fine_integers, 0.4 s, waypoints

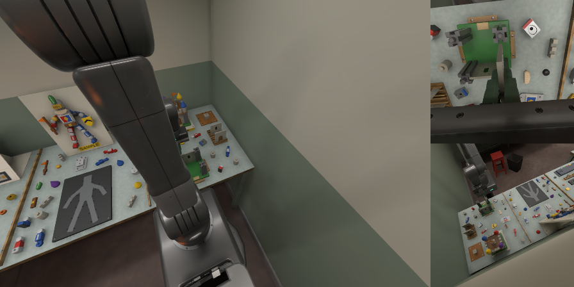R 335 -38 195, 0 0 -100, 0 100 0, 5. Base. Camera -99 -30 744, 58 -25 -77, -39 -92 0
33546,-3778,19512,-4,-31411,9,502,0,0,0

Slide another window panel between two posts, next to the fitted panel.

33475,-3803,13592,-6,-31414,11,2,6,1,-4
